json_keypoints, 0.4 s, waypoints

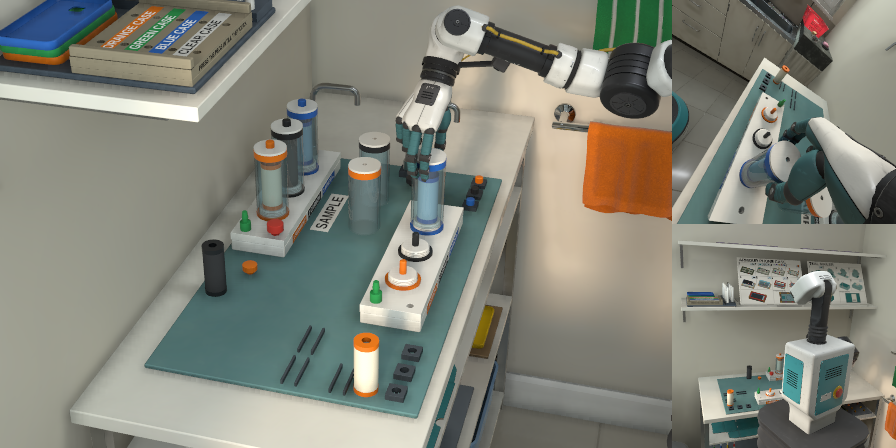R 506 -434 992, 0 0 -100, 52 86 0, 61, tips 15 9 125, 24 85 126, 7 85 126, -10 40 66, -21 39 60. Base. Camera 745 1261 1889, -4 -86 -51, -100 5 -1
{"arm": {"points": [505.8, -434.6, 1111.6, 484.8, -469.2, 991.6, 526.7, -399.8, 991.6], "thumb": [15.2, 8.6, 124.6], "index": [23.8, 84.5, 125.5], "middle": [6.5, 84.6, 125.6], "ring": [-10.0, 40.1, 66.1], "little": [-21.5, 39.1, 59.7]}, "base": [0.0, 0.0, 0.000]}

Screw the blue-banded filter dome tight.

{"arm": {"points": [506.1, -434.8, 1111.4, 488.2, -460.8, 991.4, 523.5, -408.7, 991.4], "thumb": [15.3, 19.6, 124.6], "index": [23.7, 72.5, 125.5], "middle": [6.5, 72.6, 125.6], "ring": [-10.2, 40.0, 65.7], "little": [-21.0, 39.5, 59.3]}, "base": [-0.2, -0.1, 0.000]}
